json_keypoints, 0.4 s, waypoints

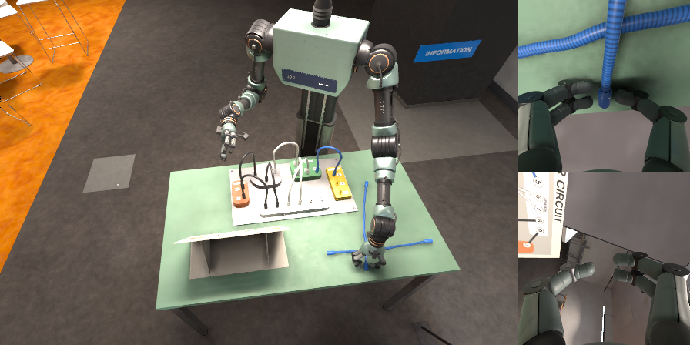R 533 -161 421, 90 44 -1, -17 36 92, 23, tips 0 -20 129, 12 19 131, -12 20 131. L 534 452 3, 30 4 -95, -27 96 -4, 26, tips 0 22 129, 12 -21 130, -12 -21 130. Base. Camera 1088 278 1188, -54 -30 -78, -44 90 -4
{"right": {"points": [425.8, -213.7, 422.2, 537.0, -168.5, 401.3, 529.8, -153.0, 440.7], "thumb": [0.0, -20.4, 129.4], "index": [11.5, 19.5, 131.0], "middle": [-11.5, 19.7, 130.9]}, "left": {"points": [497.7, 446.8, 117.7, 527.4, 474.1, 2.4, 540.0, 429.7, 4.4], "thumb": [0.0, 22.2, 129.0], "index": [11.5, -21.1, 130.2], "middle": [-11.5, -21.1, 130.3]}, "base": [0.0, 0.0, 0.000]}

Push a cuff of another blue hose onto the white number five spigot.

{"right": {"points": [425.8, -213.6, 422.0, 537.0, -168.3, 401.3, 529.8, -152.9, 440.6], "thumb": [0.0, -20.3, 129.4], "index": [11.5, 19.4, 131.0], "middle": [-11.5, 19.8, 130.8]}, "left": {"points": [497.7, 446.8, 117.7, 529.1, 468.1, 2.7, 538.3, 435.8, 4.1], "thumb": [0.0, 16.2, 129.0], "index": [11.5, -13.8, 130.2], "middle": [-11.5, -13.6, 130.4]}, "base": [-0.1, -0.1, 0.000]}
